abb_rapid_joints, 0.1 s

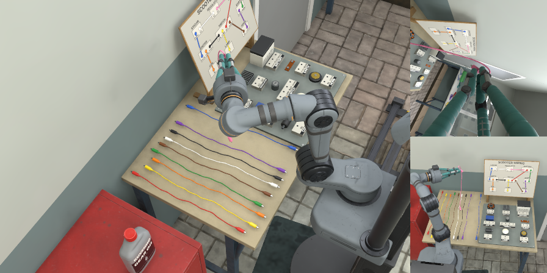R joints -19 -19 -3 102 -116 112 93, 578 -23 521, 57 -80 -18, 76 43 49, 9. Torso joints 771. Base. Camera 2 911 1653, 34 -46 -82, -85 -52 -6
MoveAbsJ [-19.3,-19.5,-2.7,101.9,-115.8,111.6,93.3], vmax, fine, tool0;
g_MoveTo 9.1;
Set_torso [771.0];
Set_base [0.0,0.0,0.0];

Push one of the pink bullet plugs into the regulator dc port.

MoveAbsJ [-21.6,-18.7,-1.4,100.5,-116.7,114.3,92.1], vmax, fine, tool0;
g_MoveTo 7.2;
Set_base [0.0,-0.1,0.0];
